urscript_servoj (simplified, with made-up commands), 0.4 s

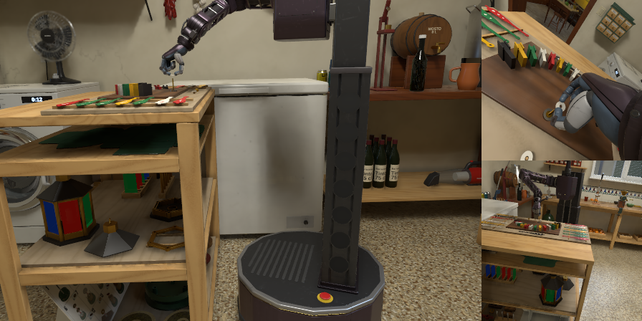R joints 101 31 -122 108 50 -39 85, 512 -14 906, -6 16 -98, 94 35 0, 7, tips 15 23 91, 16 48 92, 6 37 54, -8 36 48, -18 34 44. Torso joints 653. Base. Camera -140 1135 944, 31 -91 -27, -95 -32 -2
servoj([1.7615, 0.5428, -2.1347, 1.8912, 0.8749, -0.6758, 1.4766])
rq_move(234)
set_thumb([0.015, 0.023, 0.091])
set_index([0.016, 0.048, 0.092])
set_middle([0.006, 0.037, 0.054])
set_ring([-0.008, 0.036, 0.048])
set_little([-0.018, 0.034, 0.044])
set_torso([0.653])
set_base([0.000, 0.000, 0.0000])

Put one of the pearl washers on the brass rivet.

servoj([1.7320, 0.5390, -2.1295, 1.8833, 0.8434, -0.6789, 1.4902])
rq_move(255)
set_thumb([0.015, 0.026, 0.088])
set_index([0.016, 0.044, 0.090])
set_little([-0.018, 0.034, 0.045])
